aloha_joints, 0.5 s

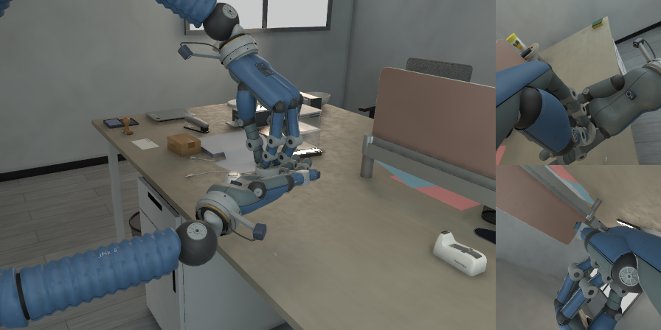R joints 56 -12 133 45 150 35 -113, 833 340 354, 16 53 83, 27 79 -55, 45, tips 92 165 119, 46 229 155, 8 245 162, -31 231 155. L joints 142 -2 -21 87 -117 39 100, 801 357 281, 2 2 -100, -91 40 -2, 5, tips 26 -59 197, 42 -85 199, 12 -95 200, -18 -68 93. Torso joints 180. Camera 968 -557 625, -21 91 -37, 97 23 2
[2.470, -0.037, -0.367, 1.515, -2.051, 0.681, 1.737, 0.04, 0.026, -0.059, 0.197, 0.042, -0.085, 0.199, 0.012, -0.095, 0.200, -0.018, -0.068, 0.093, 0.986, -0.212, 2.329, 0.784, 2.623, 0.603, -1.974, 0.30, 0.092, 0.165, 0.119, 0.046, 0.229, 0.155, 0.008, 0.245, 0.162, -0.031, 0.231, 0.155, 0.180]

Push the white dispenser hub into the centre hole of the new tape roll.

[2.458, -0.020, -0.348, 1.536, -2.032, 0.651, 1.701, 0.00, 0.027, -0.071, 0.194, 0.041, -0.083, 0.198, 0.010, -0.086, 0.197, -0.018, -0.069, 0.090, 0.987, -0.203, 2.314, 0.835, 2.636, 0.542, -1.904, 0.29, 0.092, 0.165, 0.119, 0.046, 0.229, 0.155, 0.008, 0.243, 0.164, -0.031, 0.227, 0.160, 0.180]
